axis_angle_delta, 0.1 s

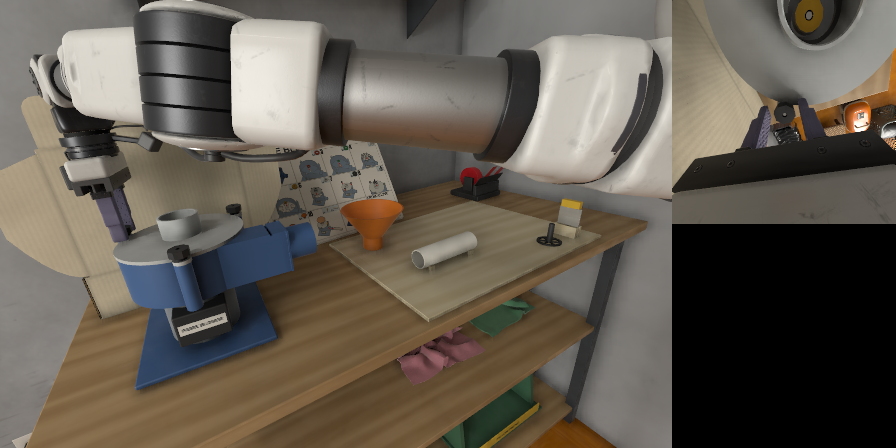R 774 434 199, -1 -1 -100, -99 12 1, 39. Base. Camera 185 326 362, 84 -40 -36, -46 -88 -9

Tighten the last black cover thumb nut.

position: 0.0 0.0 0.0; rotation: -0.09 0.48 -0.87 0.3
base: 0.0 0.0 0.0
